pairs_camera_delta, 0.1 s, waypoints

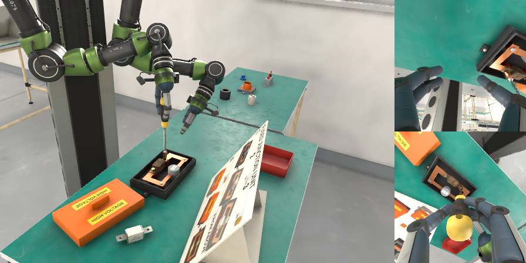R -109 -64 1035, -6 87 50, -31 -49 82, 22, tips 0 -21 145, 12 16 146, -12 20 145. L -48 -17 1211, -45 74 50, -18 48 -86, 60, tips 0 39 137, 12 -38 139, -12 -38 139. Base. Camera 685, 6 -87 -49

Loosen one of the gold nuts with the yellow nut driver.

R: position x=+0 y=+4 z=+0 rotation rx=+2.9 ry=-43.8 rz=-25.0 grip=-14 thumb thumb_x=+0 thumb_y=+27 thumb_z=-11 index index_x=+0 index_y=-21 index_z=-9 middle middle_x=+0 middle_y=-25 middle_z=-11 | L: position x=+0 y=+1 z=+0 rotation rx=-0.1 ry=+0.3 rz=+0.2 grip=-1 thumb thumb_x=+0 thumb_y=+0 thumb_z=+0 index index_x=+0 index_y=+0 index_z=+0 middle middle_x=+0 middle_y=+0 middle_z=+0 | base forward=+0 left=+0 turn_left=+0.0
